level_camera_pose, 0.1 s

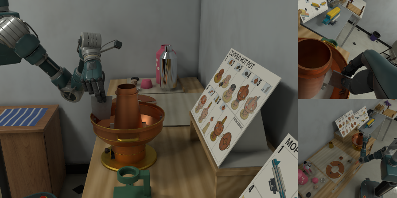R -173 377 1050, 16 99 -4, 2 -5 -100, 0, tips 16 40 124, 23 52 126, 7 54 125, -11 43 56, -22 42 51. Base. Camera 623, 0 34 94, 100 1 0
R457594512516599496502495400000t500500500i500500500m500500500r500500500l500500500 B500500500

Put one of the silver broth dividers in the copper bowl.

Rt500514494i498490496m498493497
